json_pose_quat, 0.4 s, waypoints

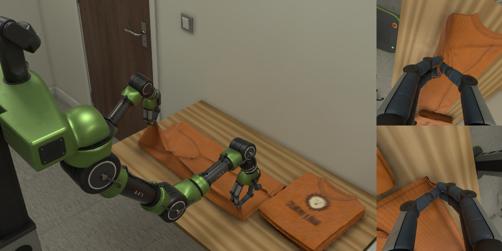R 645 -270 872, -37 0 -93, -88 31 35, 0, tips 0 -6 145, 12 3 146, -12 7 148. L 649 237 986, 0 0 -100, 95 30 0, 0, tips 0 5 146, 12 -4 147, -12 -3 146. Base. Camera -346 -1044 2109, 56 60 -58, 73 -69 0
{"right": {"position": [0.645, -0.270, 0.872], "rotation": [0.152, 0.577, -0.795, -0.112], "gripper": 0.000, "thumb": [0.000, -0.006, 0.145], "index": [0.012, 0.003, 0.146], "middle": [-0.012, 0.007, 0.148]}, "left": {"position": [0.649, 0.237, 0.986], "rotation": [0.001, -0.590, -0.808, 0.000], "gripper": 0.000, "thumb": [0.000, 0.005, 0.146], "index": [0.012, -0.004, 0.147], "middle": [-0.012, -0.003, 0.146]}, "base": [0.000, 0.000, 0.000]}

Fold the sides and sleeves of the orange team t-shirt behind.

{"right": {"position": [0.634, -0.271, 0.871], "thumb": [0.000, 0.022, 0.127], "index": [0.012, -0.017, 0.134], "middle": [-0.012, -0.019, 0.134]}, "left": {"position": [0.638, 0.238, 0.986], "rotation": [-0.001, -0.588, -0.809, -0.001], "thumb": [0.000, -0.024, 0.127], "index": [0.012, 0.021, 0.134], "middle": [-0.012, 0.019, 0.134]}, "base": [0.011, 0.000, 0.000]}
